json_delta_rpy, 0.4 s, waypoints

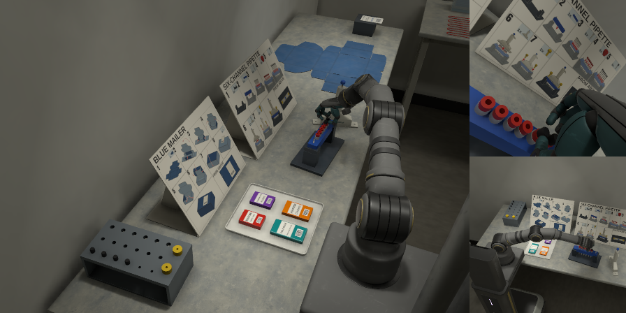R 306 -559 123, 4 -1 -100, 93 -36 4, 10, tips 14 23 90, 15 56 92, 5 37 62. Base. Camera 104 736 991, 30 -72 -63, -92 -40 2

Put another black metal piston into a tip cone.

{"arm": {"position": {"x": 22.0, "y": 55.3, "z": 42.2}, "rotation": {"roll": 0.4, "pitch": 0.7, "yaw": -0.8}, "grip": 0.12, "thumb": {"thumb_x": -0.1, "thumb_y": -0.1, "thumb_z": 0.0}, "index": {"index_x": 0.0, "index_y": -0.1, "index_z": -0.1}, "middle": {"middle_x": 0.2, "middle_y": -0.2, "middle_z": 0.0}}}
